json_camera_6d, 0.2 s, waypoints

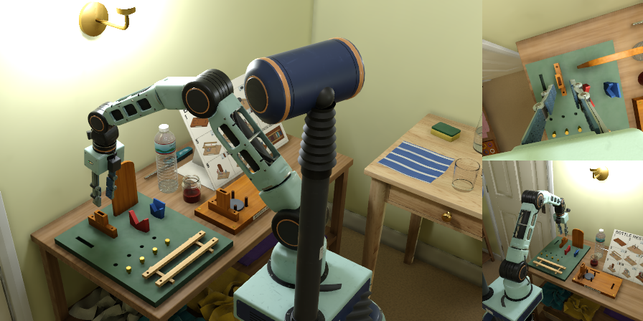R -396 101 1780, -16 76 63, 62 -42 66, 36. Base. Camera 1964, 0 -85 -53
{"arm": {"position": [-0.396, 0.101, 1.780], "rotation": [-0.765, -0.498, 0.408, 0.625, -0.421, 0.657], "gripper": 0.036}, "base": [0.000, 0.000, 0.000]}

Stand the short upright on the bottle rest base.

{"arm": {"position": [-0.408, 0.115, 1.787], "rotation": [-0.768, -0.501, 0.400, 0.619, -0.419, 0.665], "gripper": 0.036}, "base": [0.000, 0.000, 0.000]}
